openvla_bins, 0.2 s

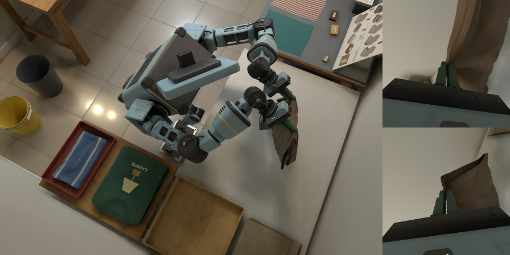R 392 10 1146, 77 58 27, -59 47 66, 5. L 441 -127 1305, 77 59 27, -59 47 66, 4. Base. Camera 1543, -4 -37 -93

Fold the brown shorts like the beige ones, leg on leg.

132 120 115 117 127 122 0 128 130 124 117 128 124 0 128 128 128
